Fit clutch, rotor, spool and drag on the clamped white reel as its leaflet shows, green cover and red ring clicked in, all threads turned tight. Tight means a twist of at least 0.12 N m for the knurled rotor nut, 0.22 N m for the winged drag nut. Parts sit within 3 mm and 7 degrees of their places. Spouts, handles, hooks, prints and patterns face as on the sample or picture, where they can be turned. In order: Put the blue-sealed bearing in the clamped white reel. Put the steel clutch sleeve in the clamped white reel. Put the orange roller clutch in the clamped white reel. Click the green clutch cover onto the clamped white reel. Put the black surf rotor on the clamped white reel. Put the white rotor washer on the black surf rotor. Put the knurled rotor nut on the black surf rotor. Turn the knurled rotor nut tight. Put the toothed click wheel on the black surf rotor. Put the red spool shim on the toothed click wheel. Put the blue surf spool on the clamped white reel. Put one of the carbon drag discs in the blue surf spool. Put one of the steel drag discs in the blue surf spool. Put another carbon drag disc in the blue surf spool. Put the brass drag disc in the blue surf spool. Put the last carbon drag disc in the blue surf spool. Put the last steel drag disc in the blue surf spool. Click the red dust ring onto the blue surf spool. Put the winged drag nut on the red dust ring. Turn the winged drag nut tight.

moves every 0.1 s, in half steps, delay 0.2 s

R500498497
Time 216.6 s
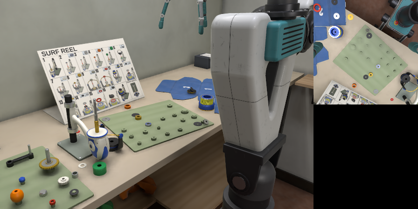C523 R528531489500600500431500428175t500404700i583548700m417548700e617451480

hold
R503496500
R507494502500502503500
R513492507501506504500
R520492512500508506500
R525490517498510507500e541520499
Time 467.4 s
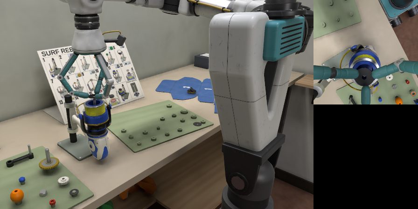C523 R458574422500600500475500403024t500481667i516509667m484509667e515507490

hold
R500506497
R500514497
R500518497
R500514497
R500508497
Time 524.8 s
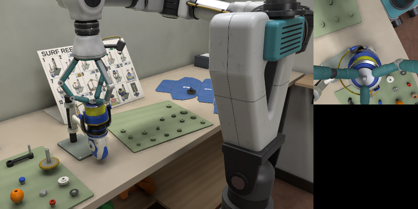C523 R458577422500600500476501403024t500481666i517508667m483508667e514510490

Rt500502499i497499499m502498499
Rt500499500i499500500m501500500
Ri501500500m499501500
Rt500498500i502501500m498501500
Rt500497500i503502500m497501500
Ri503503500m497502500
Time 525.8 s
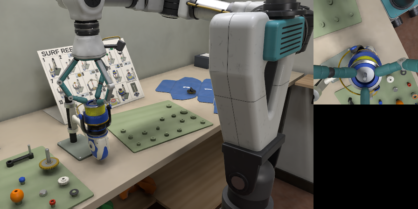C523 R458577423500600500476501403033t500477667i520511668m480511668e514510490

hold
R500478497
R500458497
R500444497
R501444496
R501460496
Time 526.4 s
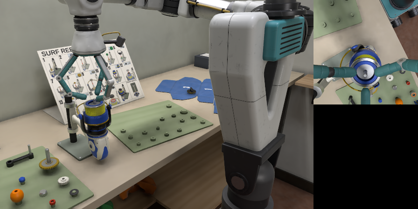C523 R458573423500600501476501403033t500477667i520511668m480511668e514508490

R500478497
hold
hold
hold
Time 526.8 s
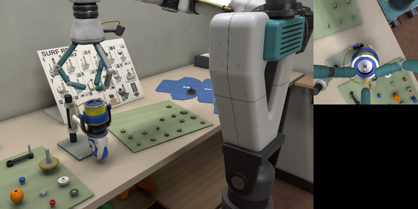C523 R458567423500600501476501403033t500477667i520511668m480511668e514505490

Rt500500501i500501501
Rt500491510i507505510m493504510
Rt500468526i526515526m474515526
Rt500444529i548527529m452528530
Rt500447518i551529518m449530518
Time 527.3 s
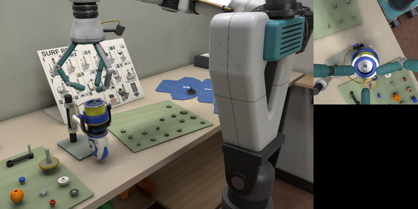C523 R458567423500600500476501403046t500470675i525515675m475514675e514504490

hold
Rt500484499i514508499m487508499
hold
Rt500496500m499501500
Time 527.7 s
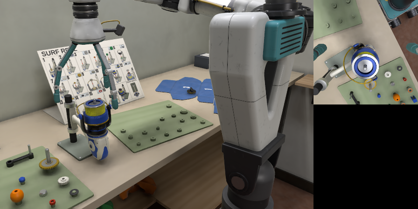C523 R458567423500600500476501403173t500410700i581547700m418547700e514504490

R503496497t500504500i497498500m503498500
R508486503500506500500t500511500i492496500m508495500
R521478516500510500500t500512500i489494500m510494500
R547484540500512500500t500512500i489494500m510494500
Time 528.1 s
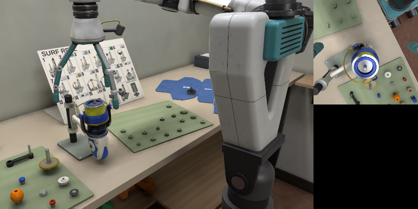C523 R458567423500600500476501403173t500407700i581546699m420547700e514504490

R575500563500510500500t500512500i489494500m510494500
R595514581500508500500t500512500i489494500m510494500
R603522587500506500500t500512500i489494500m510494500
R605524588t500512500i489494500m510494500
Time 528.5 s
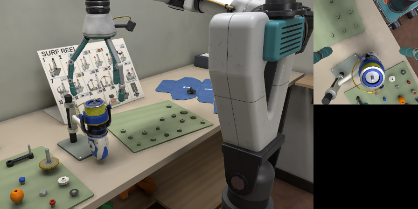C523 R466566430500600500469500405139t500425699i566538699m434538700e521504496

R603526587501504499500t500512500i489494500m510494500
R602526585t500512500i489493500m510494500
R602526585501504499500t500512500i490493500m510494500
R602526585t500512500i490494500m510494500
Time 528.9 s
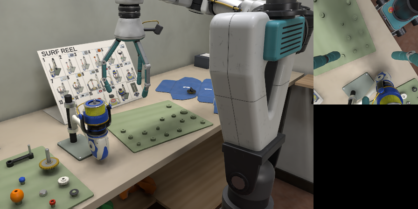C523 R484570445499600500467500406107t500441700i551530699m447531700e540508510

R603528587500504497500t500512500i489494500m510494500
R603528587500504497500t500512500i489494500m511494500
R603530587t500512500i490494500m511494500
R605530585501504499500t500512500i490494500m511494500
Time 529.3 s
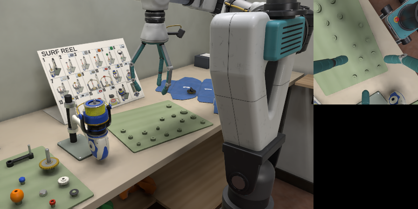C523 R501575461499600500465500406076t500457700i538522699m460523700e563513519

R603530584501504499500t500512500i490494500m511494500
R603530584501504499500t500506500i490494500m511494500e669522484
R602530585501504499500t500505500i496498500m505497500e670516472
R602528585501504499500t500504500i496498500m505497500
